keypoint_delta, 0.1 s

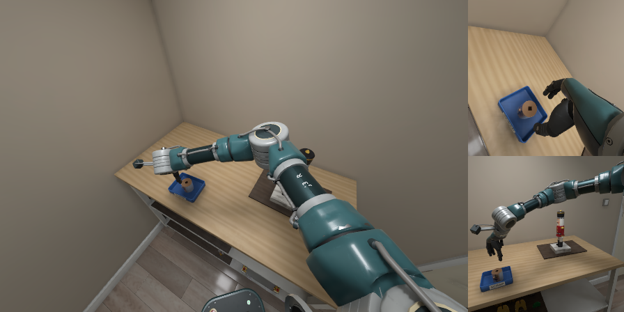R -234 558 426, -1 100 0, -4 0 100, 64, tips 15 7 124, 24 86 125, 7 86 125, -10 40 62, -21 40 57. Base. Camera 713, 0 72 69, 100 0 0

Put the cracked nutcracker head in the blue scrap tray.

R504482491502499499502500499t500499500i500500500m500501500r500500502l500500503
